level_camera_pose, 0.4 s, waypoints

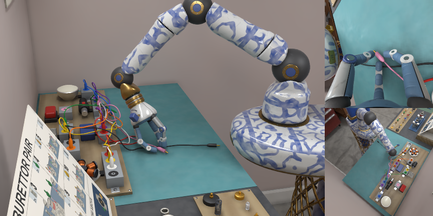R -6 633 1128, 49 78 -39, -61 62 49, 24, tips 0 -20 147, 18 10 146, -18 10 147. Base. Camera 1476, 0 41 91, 100 -1 0
R499658532549578461439562549024t500500500i500500500m500500500 B500500500

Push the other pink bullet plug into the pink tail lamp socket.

R497661533549578461439562549024
